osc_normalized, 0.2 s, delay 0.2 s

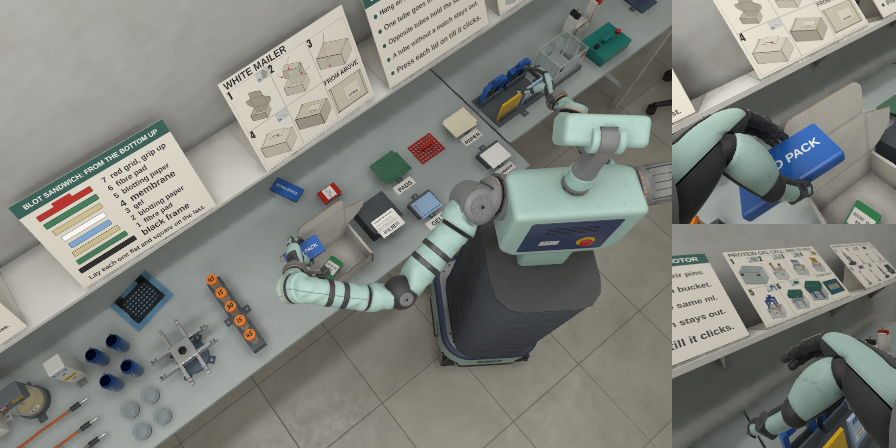R 500 -20 1092, 46 80 -39, 89 -42 19, 70, tips 12 -2 105, 18 80 105, 3 80 105. L -40 689 1091, 33 -32 -89, -87 -46 -15, 51, tips 13 -11 105, 17 -75 106, 3 -74 105. Base. Camera -590 579 2524, 40 1 -92, -5 -100 -4

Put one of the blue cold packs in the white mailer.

[0.000, 0.000, 0.000, 0.000, 0.000, 0.000, -0.74, 0.000, 0.000, 0.000, 0.000, 0.000, 0.000, 0.000, 0.000, 0.000, 0.047, -0.128, -0.275, -0.014, 0.033, 0.030, 0.11, 0.000, 0.000, 0.000, 0.000, 0.000, 0.000, 0.000, 0.000, 0.000, 0.000, 0.000, 0.000]
